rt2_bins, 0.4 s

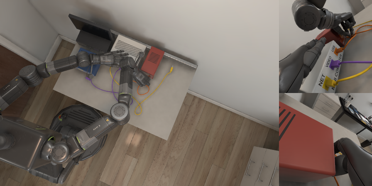R 549 -459 23, 3 -9 -100, -35 -93 8, 0, tips 13 44 122, 24 50 125, 6 56 124, -10 42 57, -22 41 52. L 583 -249 68, 26 -34 -91, -38 83 -42, 29, tips 55 -104 75, 26 -143 97, 4 -153 102, -18 -145 97, -40 -123 85. Base. Camera 271 -523 1363, 14 5 -99, 35 -94 0

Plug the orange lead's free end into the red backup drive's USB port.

0 128 128 128 128 128 128 172 128 119 129 127 138 128 128 136 129 128 127 134 128 127 133 128 128 128 128 128 128 176 128 128 128 128 128 128 128 128 128 128 128 128 128 128 128 128 128 128
